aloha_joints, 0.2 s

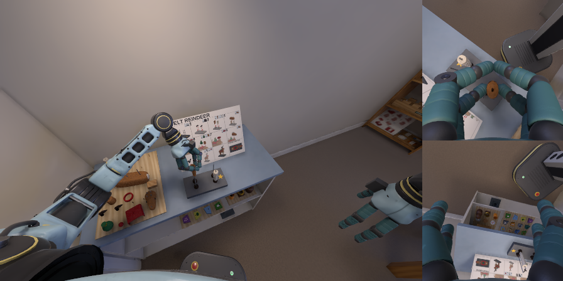R joints 123 108 -117 136 -93 100 75, 303 -381 305, 0 1 -100, -71 71 1, 112, tips 19 -66 131, 19 66 131, -19 66 131, -19 -66 131. L joints 33 33 -31 98 81 -101 18, 432 120 230, -23 -53 -82, -92 40 0, 0, tips 19 8 128, 19 -6 127, -19 -14 130, -19 14 129. Torso joints 787. Base. Camera 131 10 727, 67 10 -73, 14 -99 0
[0.583, 0.584, -0.543, 1.702, 1.419, -1.757, 0.311, 0.00, 0.019, 0.008, 0.128, 0.019, -0.006, 0.127, -0.019, -0.014, 0.130, -0.019, 0.014, 0.129, 2.149, 1.884, -2.034, 2.365, -1.618, 1.752, 1.304, 1.00, 0.019, -0.066, 0.131, 0.019, 0.066, 0.131, -0.019, 0.066, 0.131, -0.019, -0.066, 0.131, 0.787, 0.000, 0.000, 0.000]

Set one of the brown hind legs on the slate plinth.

[0.562, 0.584, -0.552, 1.687, 1.403, -1.730, 0.283, 0.00, 0.019, 0.007, 0.127, 0.019, -0.004, 0.126, -0.019, -0.003, 0.125, -0.019, 0.004, 0.125, 2.149, 1.884, -2.034, 2.365, -1.619, 1.752, 1.304, 1.00, 0.019, -0.066, 0.131, 0.019, 0.066, 0.131, -0.019, 0.066, 0.131, -0.019, -0.066, 0.131, 0.787, 0.000, 0.000, 0.000]
